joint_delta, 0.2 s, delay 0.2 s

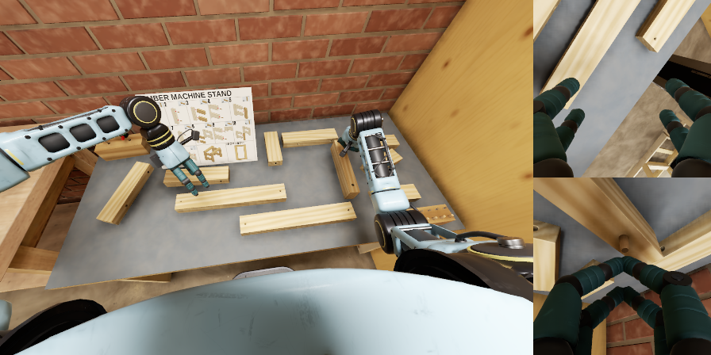R joints 20 20 0 84 3 -80 -47, 576 -410 873, 38 -28 -88, 70 71 8, 0, tips 18 -4 129, 19 5 130, -19 5 130, -19 -3 130. L joints 86 49 -99 96 109 -82 81, 425 173 965, -32 -23 -92, -72 -56 40, 84, tips 19 50 131, 19 -50 131, -19 -49 131, -19 50 131. Torso joints 764. Base. Camera 124 -10 1448, 51 -7 -86, -13 -99 0

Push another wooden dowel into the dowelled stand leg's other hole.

R342547608669558463452515t500486502i500512501m500511501r500486501 L500501500502500500501501t500500500i500500500m500500500r500500500 B500500500
